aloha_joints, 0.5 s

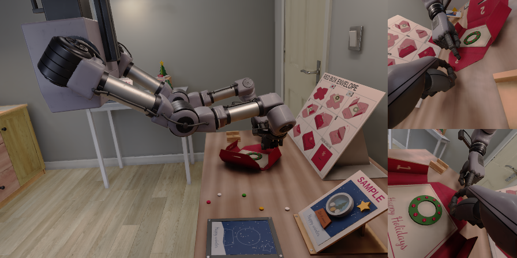R joints 48 -14 46 33 -82 -72, 624 -5 1, -2 12 -99, 17 98 11, 0, tips 33 78 95, 26 109 121, 5 40 64, -11 38 58, -27 36 55. L joints 44 0 57 38 -85 -71, 647 157 8, 6 -6 -100, -31 95 -7, 0, tips 33 -78 94, 26 -110 121, 5 -40 64, -11 -37 59, -27 -36 55. Torso joints 490. Base. Camera 315 -911 456, 3 94 -33, 99 -7 -10
[0.762, -0.002, 0.996, 0.667, -1.480, -1.232, 0.00, 0.033, -0.078, 0.094, 0.026, -0.110, 0.121, 0.005, -0.040, 0.064, -0.011, -0.037, 0.059, -0.027, -0.036, 0.055, 0.829, -0.236, 0.806, 0.572, -1.429, -1.248, 0.00, 0.033, 0.078, 0.095, 0.026, 0.109, 0.121, 0.005, 0.040, 0.064, -0.011, 0.038, 0.058, -0.027, 0.036, 0.055, 0.490, 0.000, 0.000, 0.000]

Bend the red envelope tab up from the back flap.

[0.797, 0.012, 0.929, 0.676, -1.462, -1.257, 0.00, 0.033, -0.078, 0.094, 0.026, -0.110, 0.122, 0.005, -0.041, 0.064, -0.011, -0.037, 0.059, -0.027, -0.037, 0.055, 0.819, -0.273, 0.844, 0.479, -1.457, -1.200, 0.00, 0.033, 0.078, 0.095, 0.024, 0.087, 0.127, 0.005, 0.040, 0.064, -0.011, 0.038, 0.058, -0.027, 0.036, 0.055, 0.490, 0.000, 0.000, 0.000]
